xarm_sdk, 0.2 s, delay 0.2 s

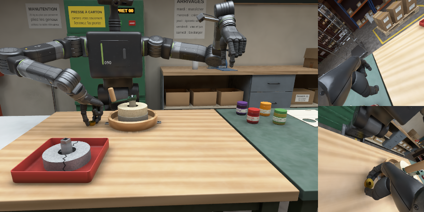R 344 -93 18, 0 0 -100, -80 60 0, 25, tips 15 24 125, 24 64 126, 7 65 125, -10 41 65, -21 39 59. L 470 451 272, 0 0 -100, -100 0 0, 33, tips 15 -13 124, 15 -80 125, 6 -43 74, -10 -41 66, -21 -39 60. Camera 1224 105 326, -96 11 -27, 11 99 0
right.set_servo_cartesian([344.4, -93.4, 17.8, 180.0, -0.2, -127.2])
right.set_gripper_position(223)
right.move_thumb(14.9, 24.4, 124.8)
right.move_index(24.1, 63.9, 125.8)
right.move_middle(6.6, 65.3, 125.5)
right.move_ring(-10.2, 40.6, 65.2)
right.move_little(-20.9, 38.5, 59.0)
left.set_servo_cartesian([469.7, 451.0, 272.2, -180.0, 0.0, -90.0])
left.set_gripper_position(296)
left.move_thumb(14.8, -13.2, 124.3)
left.move_index(14.7, -80.2, 125.4)
left.move_middle(6.4, -43.2, 73.8)
left.move_ring(-9.7, -40.5, 65.6)
left.move_little(-21.5, -39.2, 59.5)

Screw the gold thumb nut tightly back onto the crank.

right.set_servo_cartesian([344.6, -93.3, 39.7, 180.0, -0.3, -126.2])
right.set_gripper_position(75)
right.move_thumb(16.4, 40.4, 120.8)
right.move_index(23.0, 54.7, 123.7)
right.move_middle(6.4, 58.2, 123.4)
right.move_ring(-10.2, 40.6, 60.9)
right.move_little(-20.0, 39.6, 54.3)
left.set_servo_cartesian([469.8, 450.9, 272.1, -180.0, 0.0, -90.0])
left.set_gripper_position(299)
left.move_thumb(14.7, -13.3, 124.3)
left.move_index(14.8, -80.3, 125.4)
left.move_middle(6.4, -43.9, 73.3)
left.move_ring(-9.7, -40.4, 64.8)
left.move_little(-21.2, -39.1, 59.0)
